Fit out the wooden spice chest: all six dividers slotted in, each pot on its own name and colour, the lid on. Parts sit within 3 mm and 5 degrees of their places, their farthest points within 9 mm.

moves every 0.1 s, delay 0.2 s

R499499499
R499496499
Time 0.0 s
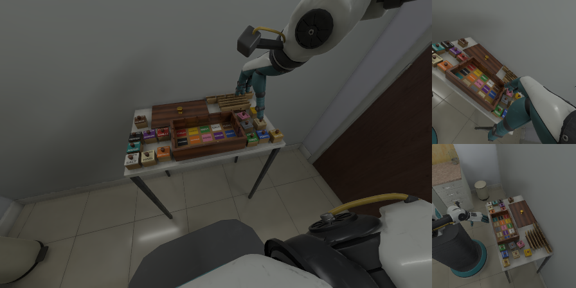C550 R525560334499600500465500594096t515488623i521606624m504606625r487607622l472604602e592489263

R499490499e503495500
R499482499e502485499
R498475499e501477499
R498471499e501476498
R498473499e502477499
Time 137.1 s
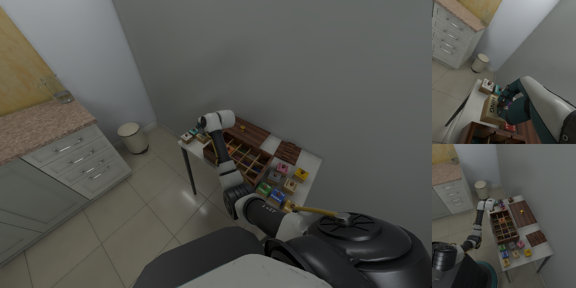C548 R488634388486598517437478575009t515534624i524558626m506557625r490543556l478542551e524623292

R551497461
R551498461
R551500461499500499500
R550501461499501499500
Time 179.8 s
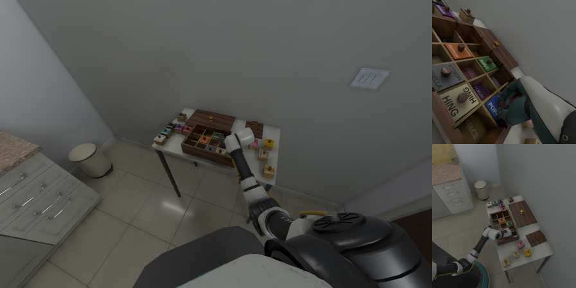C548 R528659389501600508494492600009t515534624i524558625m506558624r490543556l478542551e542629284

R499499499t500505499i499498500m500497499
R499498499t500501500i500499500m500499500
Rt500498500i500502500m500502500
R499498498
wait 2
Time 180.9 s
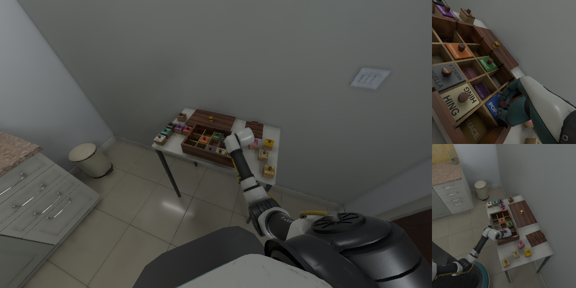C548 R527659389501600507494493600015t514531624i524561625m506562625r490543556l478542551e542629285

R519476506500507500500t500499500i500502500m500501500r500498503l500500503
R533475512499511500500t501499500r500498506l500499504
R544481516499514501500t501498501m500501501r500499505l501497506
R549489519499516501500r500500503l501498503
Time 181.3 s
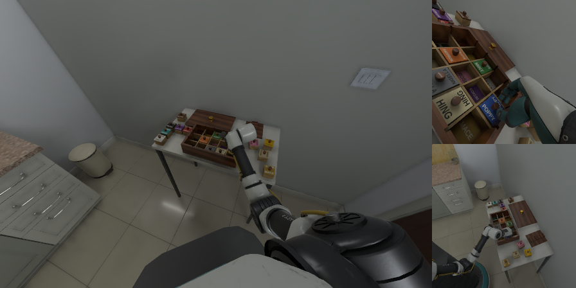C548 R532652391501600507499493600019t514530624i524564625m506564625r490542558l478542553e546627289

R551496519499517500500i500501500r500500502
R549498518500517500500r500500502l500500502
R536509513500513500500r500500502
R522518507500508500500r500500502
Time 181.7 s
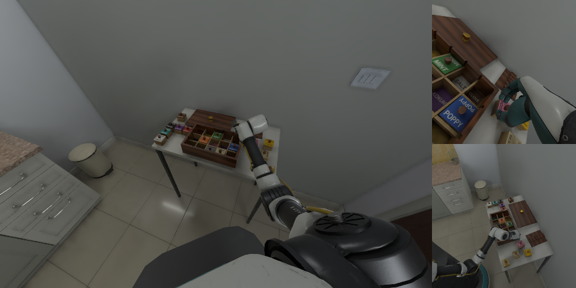C548 R552648399501600505521495598022t515528625i524565625m506565626r490541562l478540557e555621296

R509520502r500500502l501500501
R503514500
R499508499
R499504499r500499501l500499501
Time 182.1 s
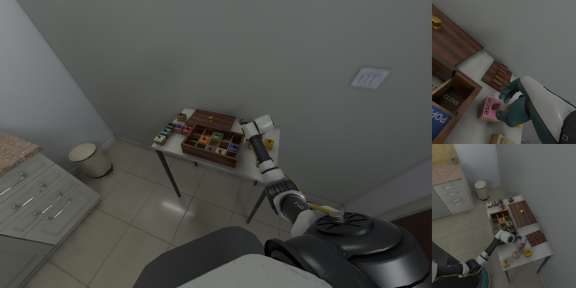C548 R560655402501600505530495595022t515528625i524565625m506565626r490541565l478540559e556620297

hold
R499499498
hold
hold
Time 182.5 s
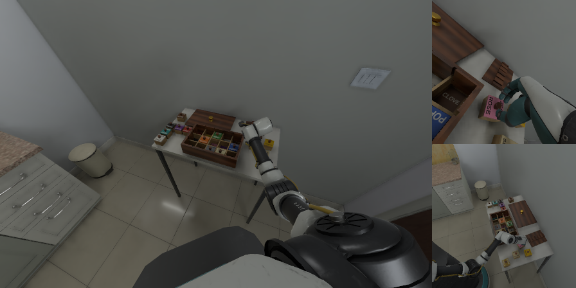C548 R560657402502600505530495595022t515528625i524565625m506565626r490540566l479539560e556620296

hold
R499502499
R499507500500499500500
R499510500
R499508500
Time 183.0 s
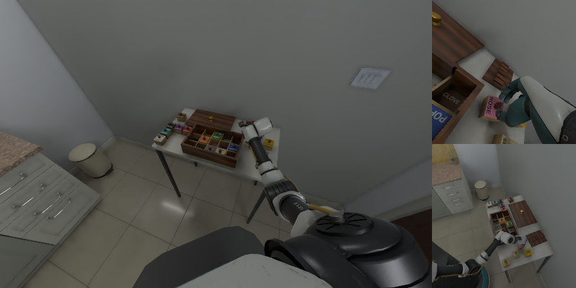C548 R560658402502600505530495595022t515528625i524565625m506565626r490540566l478539560e556621296

R499504499
hold
hold
R500499498t500506500i500497501m500494500
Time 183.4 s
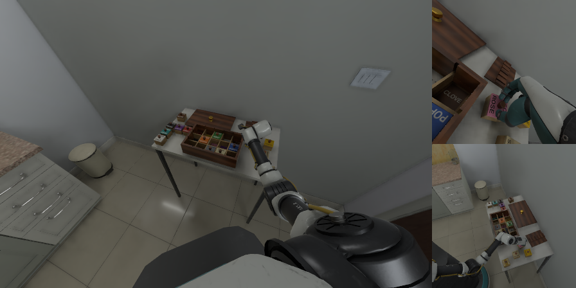C548 R559661402501600505529495595022t515528625i524565625m506565626r490540566l478539560e555621296

hold
R500499499t500506499i500496500m500494499
Rt500506500i500493500m500494500
Rt500501500m500499500
Ri500494500
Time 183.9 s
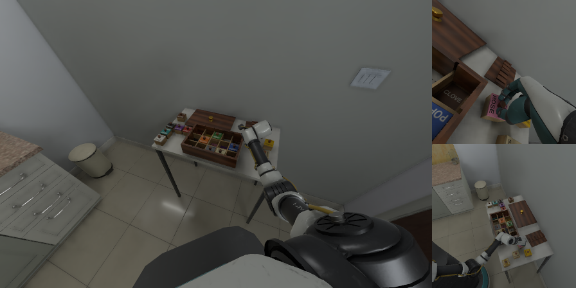C548 R560662402502600505529495595013t515533625i524562626m506560626r490540566l478539560e555621296

Rt500505498i500498499m500497498
Rt501511497i499497498m500494498r500500498l500501498
Rt501512497r500500497l501500497
Rl501501497
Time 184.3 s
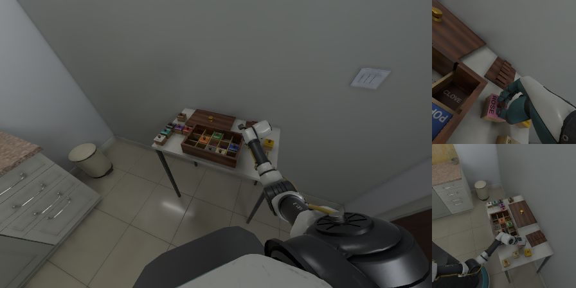C548 R560662402502600505529495595010t515533625i524558626m506559626r490540566l478539560e555621296

Rt500510497i499496498r500500497l501501497
R499497499m499494497r500500497
R499494499l500500498
R499487499i499495499r500500497l500500498
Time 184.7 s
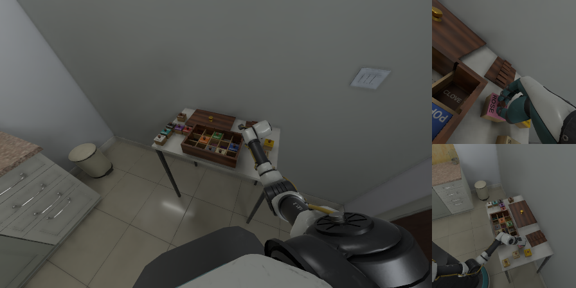C548 R560662402502600505529495595009t516534625i524559625m507559626r490540562l479540556e555621296

R500477498l500500498
R498464499501499500500t500510497r500501497l500501498
R496451499500498500500t501511497l500501498
R489446499500494500500t501513496i499495498m500494497l500501498
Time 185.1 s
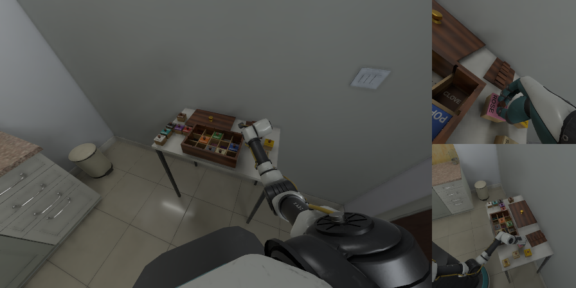C548 R560656402502600505529495595009t515534625i524558626m506558626r490540559l479540554e556620297

R481449498500488500500i499494498m500493497r500501499
R472462497500483500500l500501499
R467477498501480500500r499501499
R465490498500479500500
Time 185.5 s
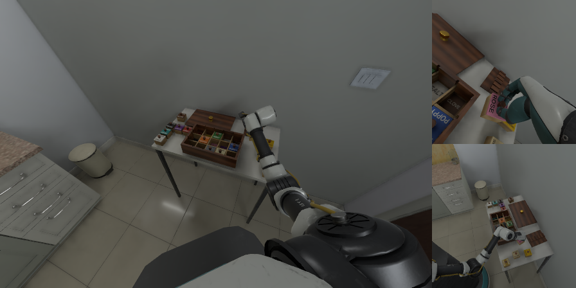C548 R555638402501600505519495598009t516534625i524558625m506558626r490541557l478541551e557617300

R464496498501479500500
R465497498501479500500t500513496r500501499
R465499497501479500500
R465498498500479501500
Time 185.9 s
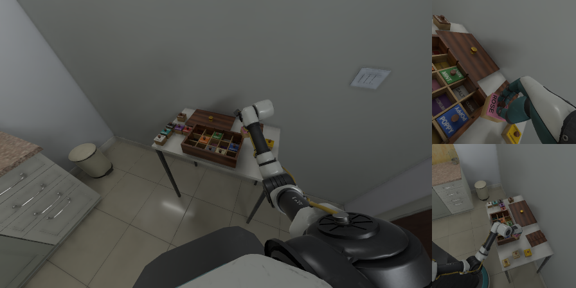C548 R541634402500600506491494599009t516534625i524558625m506558626r490542556l478542551e552617301

R464498497500479501500
R465498498500479501500
R465499497501479500500
R465500498501479500500
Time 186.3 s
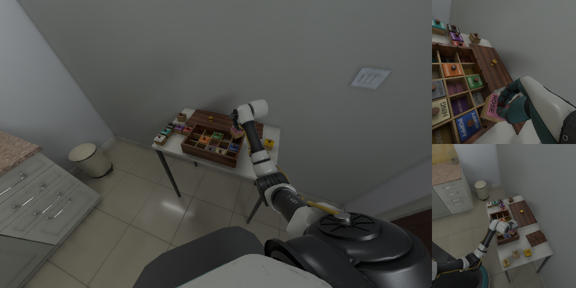C548 R528634401498600506463493593009t515534625i524558625m506558626r490543556l478542551e547616303

R464501498501478500500
R465504498500479501500
R465506497500479501500
R467511497500480501500
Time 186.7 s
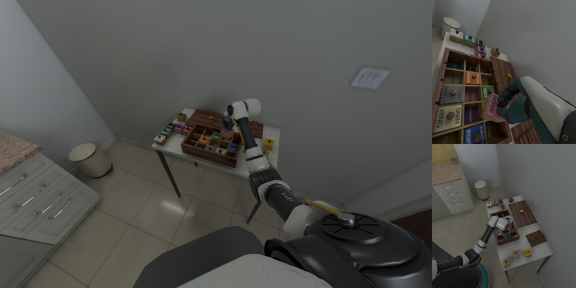C548 R514635401496600506438492578009t515534625i524558625m506558626r490543556l478542551e540614306

R468516498500481500500
R475519498500485500500
R483518498501490500500
R492515498501495501500
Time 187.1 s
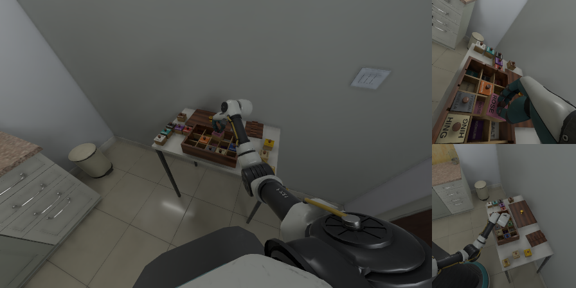C548 R501641401494600504420492559009t515534625i524558625m506558626r490543556l478542551e534610309

R497508499
R499503498
R500500498500500500500
hold
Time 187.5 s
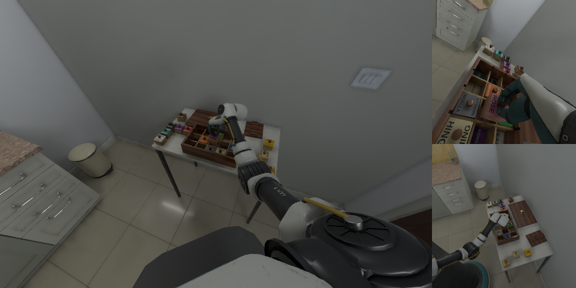C548 R498647400493600505416491553009t515534625i524558625m506558626r490543556l478542551e533610309

hold
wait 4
R499499499500499499500
R498501499499497498500
R497503499498496497500
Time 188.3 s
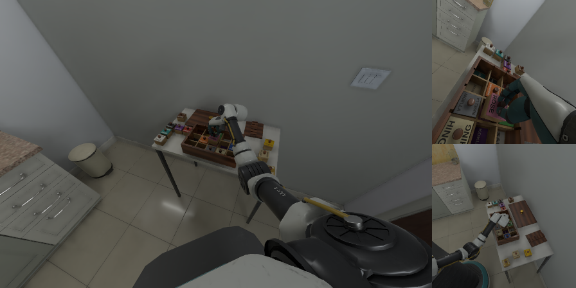C548 R498647400493600505416491553009t515534625i524558625m506558626r490543556l478542551e533610309

R498503499498497498500
R499504498499498499500
R500504498
R500504499
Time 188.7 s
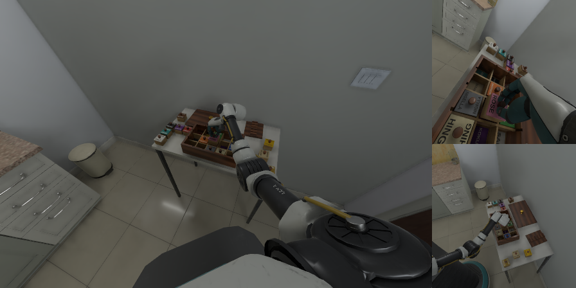C548 R498649400495600502413495550009t515534625i524558625m506558626r490543556l478542551e532608311

R500504499
R499504499
R499504498
R499504498
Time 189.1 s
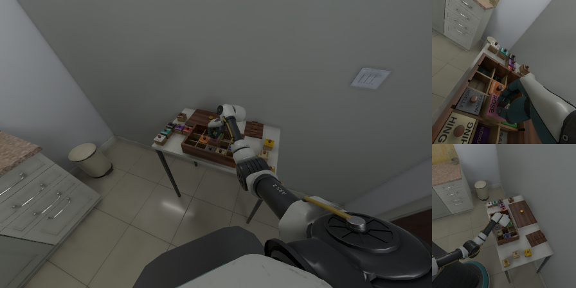C548 R498651400495600502413495549009t515534625i524558625m506558626r490543556l478542551e532607311

R499504498
R499504499
R499504499
R500504499
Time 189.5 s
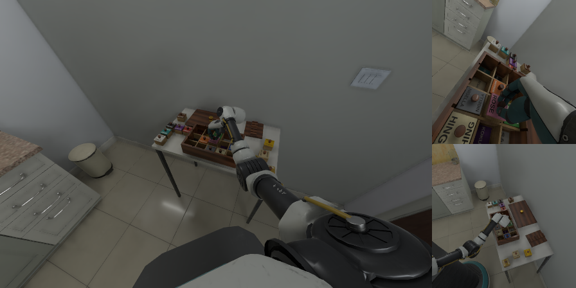C548 R498654400495600502413495549009t515534625i524558625m506558626r490543556l478542551e531608311

R500504498
R500504498
R500504499
R499504499
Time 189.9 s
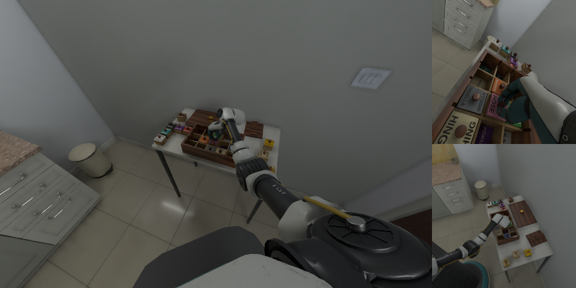C548 R498656400495600502413495549009t515534625i524558625m506558626r490543556l478542551e531608311

R499504499
R499503498
hold
hold
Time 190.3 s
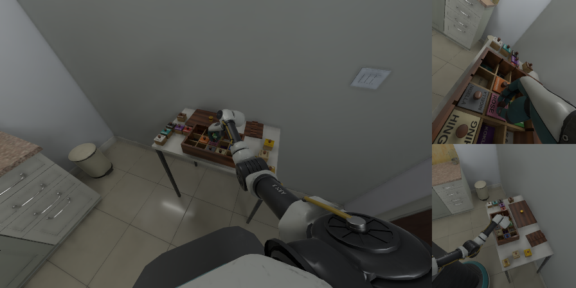C548 R498659400495600502413495549009t515534625i524558625m506558626r490543556l478542551e531607311

R500499498t500509497i499496499m500496498
R500498499t500503500i500499500m500499500
Rt500499500i500501500m500501500
Rt500496500i500503500m500503500
R500498498i500504500m500504500
Rt500497500m500503500
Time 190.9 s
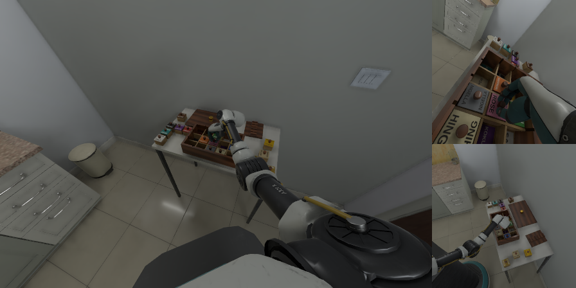C548 R498659400495600502413495549012t515532625i524560626m506560626r490543556l478542551e531607311

Rt500499500m500502500r500499502l500499501
Rr500497503l501498505
R499496499t500498500i500503500m500503500r500498506l500499503
R499493499r500499504l501499506
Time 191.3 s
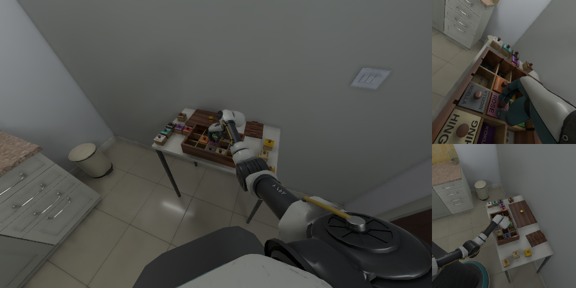C548 R498659400495600502413495549018t515530625i524563626m506563626r490541558l478541552e531608311

R501485498500501500500r500500503l501499504
R506477496500503500500r500500502
R516474494500508500500r500500502l500500502
R529478490500514500500r500500502l500500502
